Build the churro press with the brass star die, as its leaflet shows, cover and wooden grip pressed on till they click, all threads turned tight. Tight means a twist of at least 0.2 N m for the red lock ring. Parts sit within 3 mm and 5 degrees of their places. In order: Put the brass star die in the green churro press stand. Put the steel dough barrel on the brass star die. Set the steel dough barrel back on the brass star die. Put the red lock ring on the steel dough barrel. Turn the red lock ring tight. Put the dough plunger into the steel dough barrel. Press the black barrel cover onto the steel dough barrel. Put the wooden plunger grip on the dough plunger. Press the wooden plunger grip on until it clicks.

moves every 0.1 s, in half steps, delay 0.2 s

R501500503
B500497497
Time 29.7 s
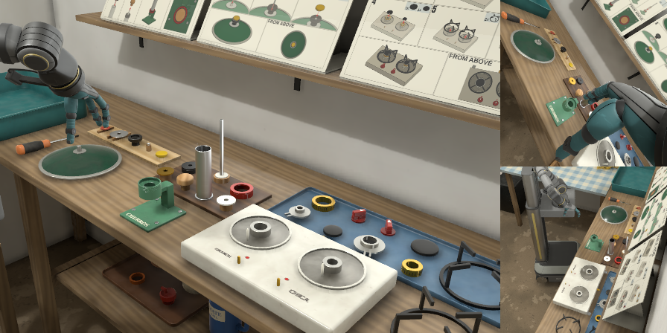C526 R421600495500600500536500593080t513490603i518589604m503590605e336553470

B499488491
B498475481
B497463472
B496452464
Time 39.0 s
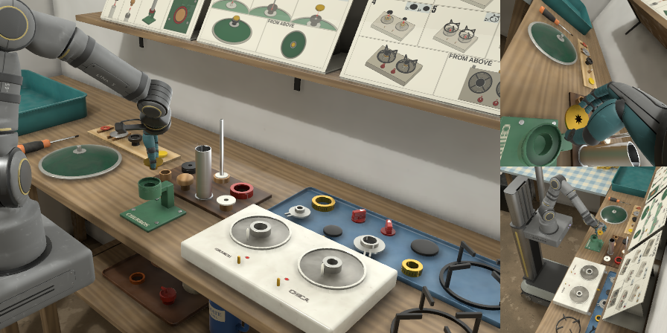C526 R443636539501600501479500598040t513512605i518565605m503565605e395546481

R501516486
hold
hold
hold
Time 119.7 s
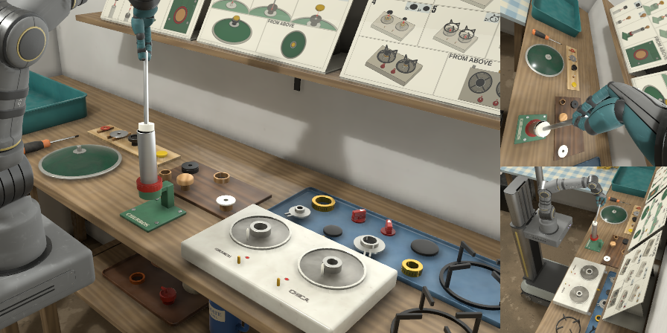C526 R443572537503598478490522597000t513533604i518540604m503548605e408545459

R500500476524500504500
R499500472526500504500
R499500472526500504500
R498500476522500504500
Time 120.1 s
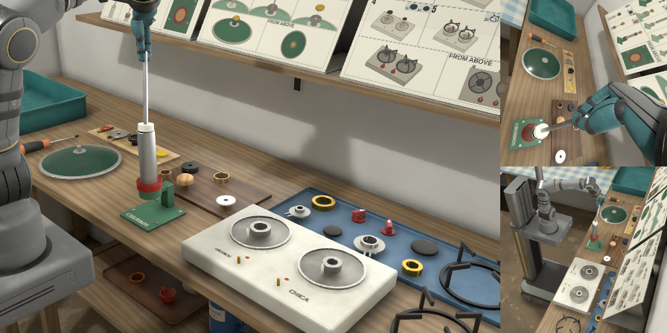C526 R443573535501599486489514598000t513533604i518540604m503548605e406545454

R498502482516500503500
R497506488
R499510492
R501508494
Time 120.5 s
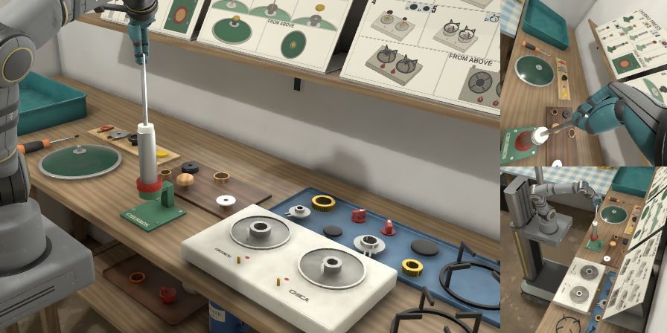C526 R442573531500600500489500599000t513533604i518540604m503548605e408548442

hold
hold
hold
R502514500
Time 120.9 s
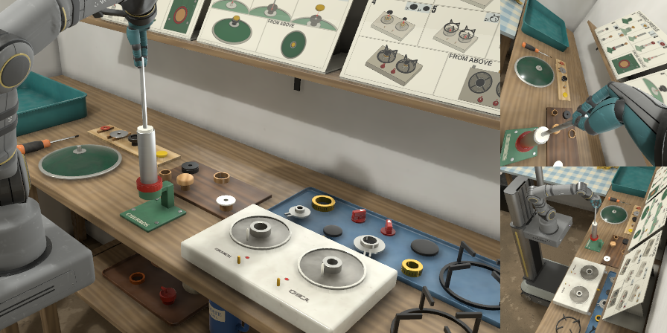C526 R442574530499600501489499599000t513533604i518540604m503548605e409549440

R502530498
R502552498
R500566498
R500580500
R500586500
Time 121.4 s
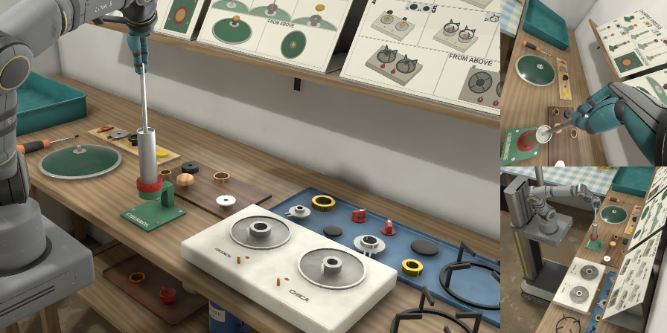C526 R442579530499600501489499599000t513533604i518540604m503548605e409549438

R502586500
R502582500
R502568500
R502554500
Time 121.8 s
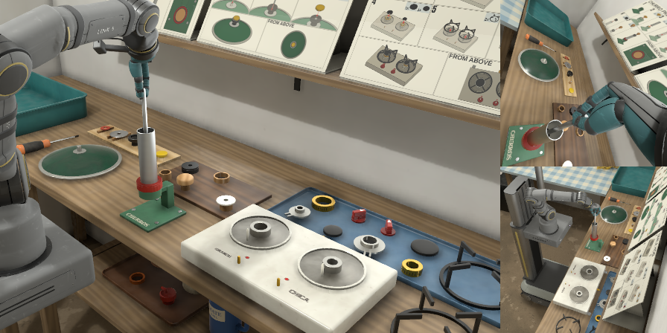C526 R442593530499600501489499599000t513533604i518540604m503548605e409551436

R502536500
R500526500
R500514500
hold
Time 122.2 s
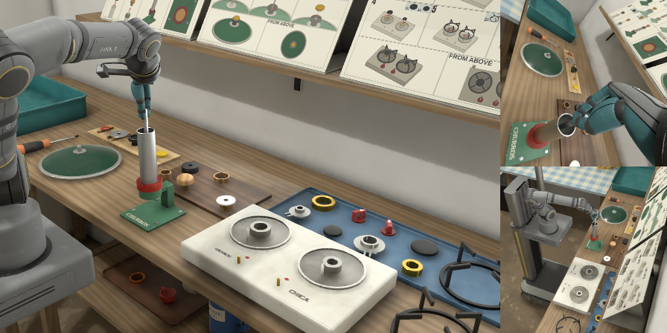C526 R442604530499600501489499599000t513533604i518540604m503548605e410551436

hold
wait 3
R502502502e506504497
Re506504497
hold
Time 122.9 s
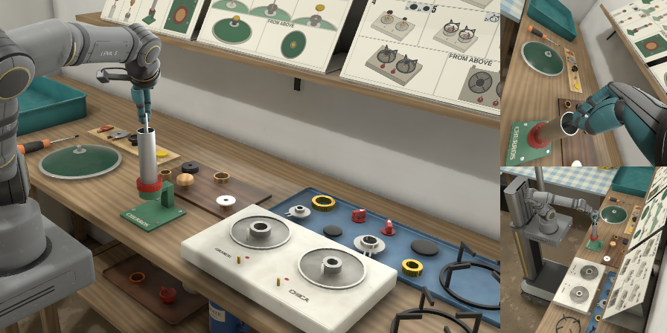C526 R442606530499600501489499599000t513533604i518540604m503548605e410551435

R502500500500500500500
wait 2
Rt500506498i499497499m500497499
Rt499500500i500499500m500499500
Rt500499500i500501500m500501500
Rt500499500i500502500m500502500
Rt500499500i500503500m500502500
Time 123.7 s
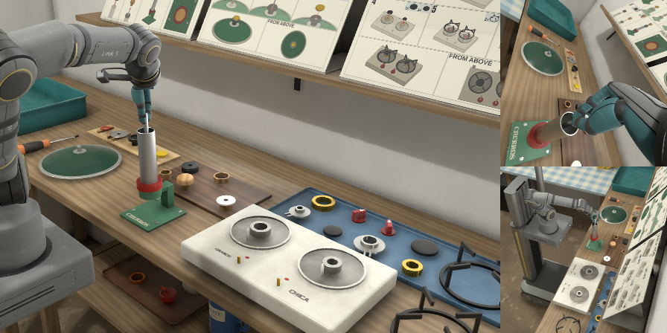C526 R442606530499600501489499599000t513532604i518540605m503549606e411552435

Rt500498500i500504500m500503500
Rt500491500i501514500m500508499
Ri500514500
Rt500493500i500511501m500504500
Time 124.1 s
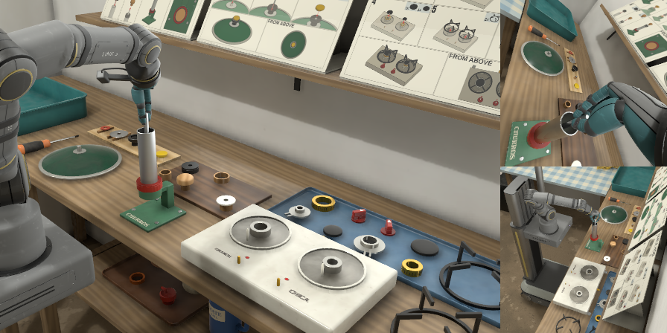C526 R442606530499600501489499599005t513530604i518544605m503552606e411552435

hold
hold
hold
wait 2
R502480500
